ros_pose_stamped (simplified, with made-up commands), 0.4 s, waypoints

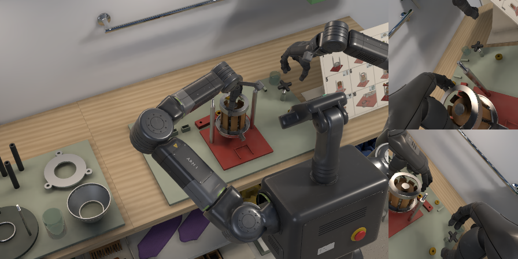R 480 -193 265, 0 0 -100, 94 35 0, 43, tips 15 18 124, 24 76 125, 6 76 125, -10 40 66, -21 39 60. L 520 1 183, 0 -1 -100, -77 64 -1, 88, tips 14 5 125, 24 -97 126, 6 -97 125, -10 -43 56, -22 -42 51. Base. Camera -571 635 1434, 61 -28 -74, -42 -91 -1
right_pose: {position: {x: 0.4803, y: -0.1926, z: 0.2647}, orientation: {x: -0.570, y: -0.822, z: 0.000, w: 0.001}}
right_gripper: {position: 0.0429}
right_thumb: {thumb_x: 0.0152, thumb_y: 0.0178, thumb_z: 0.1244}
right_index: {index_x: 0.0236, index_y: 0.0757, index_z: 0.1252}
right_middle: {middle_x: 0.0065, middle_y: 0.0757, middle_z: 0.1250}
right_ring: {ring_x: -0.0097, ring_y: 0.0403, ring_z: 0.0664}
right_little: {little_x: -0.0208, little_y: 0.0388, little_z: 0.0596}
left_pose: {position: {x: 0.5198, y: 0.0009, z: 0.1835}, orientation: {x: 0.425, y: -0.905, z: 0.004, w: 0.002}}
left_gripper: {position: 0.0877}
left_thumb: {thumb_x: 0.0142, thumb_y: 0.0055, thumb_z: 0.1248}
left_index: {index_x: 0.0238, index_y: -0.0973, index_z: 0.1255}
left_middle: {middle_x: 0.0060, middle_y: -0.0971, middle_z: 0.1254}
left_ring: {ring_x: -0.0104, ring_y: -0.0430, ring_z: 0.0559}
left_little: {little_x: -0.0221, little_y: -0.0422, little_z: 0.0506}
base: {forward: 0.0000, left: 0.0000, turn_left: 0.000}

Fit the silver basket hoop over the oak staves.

right_pose: {position: {x: 0.4797, y: -0.1918, z: 0.2653}, orientation: {x: -0.570, y: -0.822, z: 0.000, w: 0.001}}
right_gripper: {position: 0.0431}
right_thumb: {thumb_x: 0.0153, thumb_y: 0.0177, thumb_z: 0.1244}
right_index: {index_x: 0.0235, index_y: 0.0761, index_z: 0.1253}
right_middle: {middle_x: 0.0065, middle_y: 0.0759, middle_z: 0.1250}
right_ring: {ring_x: -0.0098, ring_y: 0.0408, ring_z: 0.0660}
right_little: {little_x: -0.0205, little_y: 0.0392, little_z: 0.0588}
left_pose: {position: {x: 0.5193, y: 0.0024, z: 0.1830}, orientation: {x: 0.425, y: -0.905, z: 0.004, w: 0.000}}
left_gripper: {position: 0.0731}
left_thumb: {thumb_x: 0.0171, thumb_y: -0.0425, thumb_z: 0.1228}
left_index: {index_x: 0.0201, index_y: -0.0703, index_z: 0.1255}
left_middle: {middle_x: 0.0064, middle_y: -0.0726, middle_z: 0.1232}
left_ring: {ring_x: -0.0107, ring_y: -0.0425, ring_z: 0.0557}
left_little: {little_x: -0.0214, little_y: -0.0413, little_z: 0.0513}
base: {forward: -0.0001, left: -0.0001, turn_left: 0.000}
